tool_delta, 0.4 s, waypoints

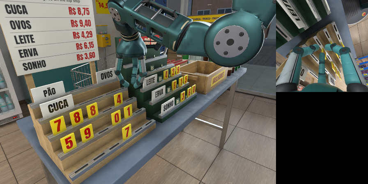R -27 185 538, -4 100 3, -22 2 -97, 21, tips 0 -18 152, 16 9 153, -16 9 152. Camera 354, -1 38 92, 100 3 0

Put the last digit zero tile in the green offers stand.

R469599542501498500500t500500500i500500500m500500500
